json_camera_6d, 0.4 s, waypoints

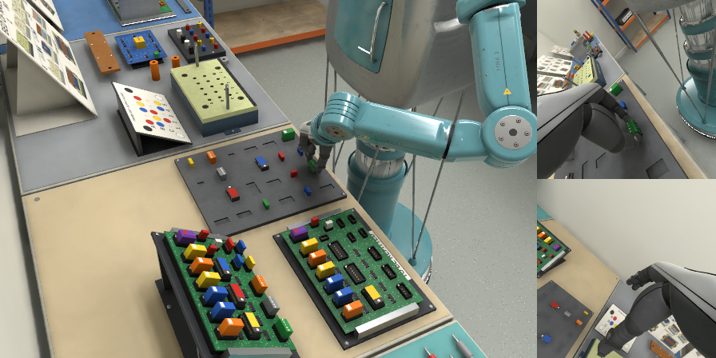R -66 -339 954, -1 74 67, -91 27 -32, 96, tips 15 -12 123, 21 106 124, 4 106 125. L 99 -36 1174, -1 74 67, 42 61 -67, 11, tips 15 -28 124, 15 -63 125, 6 -44 71. Base. Camera 780, 1 -74 -67
{"right": {"position": [-0.066, -0.339, 0.954], "rotation": [0.421, 0.611, -0.670, -0.907, 0.272, -0.321], "gripper": 0.096, "thumb": [0.015, -0.012, 0.123], "index": [0.021, 0.106, 0.124], "middle": [0.004, 0.106, 0.125]}, "left": {"position": [0.099, -0.036, 1.174], "rotation": [0.906, -0.274, 0.324, 0.424, 0.609, -0.670], "gripper": 0.011, "thumb": [0.015, -0.028, 0.124], "index": [0.015, -0.063, 0.125], "middle": [0.006, -0.044, 0.071]}, "base": [0.000, 0.000, 0.000]}

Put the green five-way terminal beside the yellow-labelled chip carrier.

{"right": {"position": [-0.067, -0.339, 0.954], "rotation": [0.421, 0.611, -0.670, -0.907, 0.272, -0.321], "gripper": 0.096, "thumb": [0.015, -0.012, 0.123], "index": [0.021, 0.106, 0.124], "middle": [0.004, 0.106, 0.125]}, "left": {"position": [0.077, -0.036, 1.109], "rotation": [0.906, -0.273, 0.325, 0.424, 0.610, -0.670], "gripper": 0.000, "thumb": [0.016, -0.041, 0.120], "index": [0.017, -0.051, 0.122], "middle": [0.006, -0.044, 0.067]}, "base": [0.000, 0.000, 0.000]}
